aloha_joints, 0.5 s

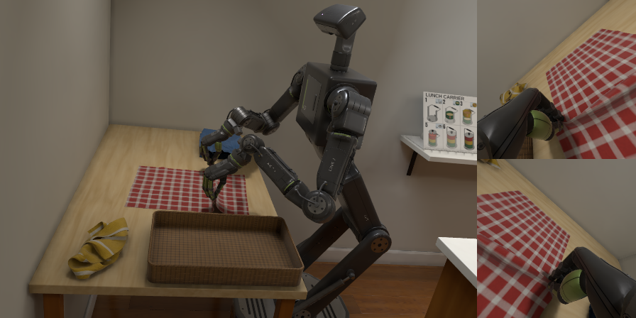R joints 20 32 -44 123 8 -88 51, 422 -135 59, 1 -1 -100, 100 0 1, 0, tips 16 34 124, 21 46 124, 3 44 124, -13 47 122, -28 49 109. L joints 15 28 -37 123 6 -87 44, 424 141 59, 2 1 -100, -100 0 -2, 0, tips 12 -38 124, 22 -49 125, 3 -50 126, -12 -47 122, -28 -49 109. Torso joints 442. Base. Camera 584 1421 722, -16 -91 -38, -98 12 13
[0.260, 0.489, -0.644, 2.141, 0.101, -1.527, 0.773, 0.00, 0.012, -0.038, 0.124, 0.022, -0.049, 0.125, 0.003, -0.050, 0.126, -0.012, -0.047, 0.122, -0.028, -0.049, 0.109, 0.350, 0.559, -0.769, 2.143, 0.148, -1.532, 0.897, 0.00, 0.016, 0.034, 0.124, 0.021, 0.046, 0.124, 0.003, 0.044, 0.124, -0.013, 0.047, 0.122, -0.028, 0.049, 0.109, 0.442, 0.000, 0.000, 0.000]

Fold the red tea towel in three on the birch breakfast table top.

[0.362, 0.457, -0.615, 2.114, 0.164, -1.597, 0.732, 0.00, 0.019, -0.070, 0.109, 0.019, -0.031, 0.117, 0.005, -0.041, 0.121, -0.012, -0.048, 0.122, -0.028, -0.049, 0.109, 0.441, 0.530, -0.731, 2.120, 0.218, -1.597, 0.856, 0.00, 0.018, 0.061, 0.112, 0.019, 0.031, 0.117, 0.005, 0.039, 0.121, -0.013, 0.047, 0.122, -0.028, 0.050, 0.109, 0.442, 0.000, 0.000, 0.000]
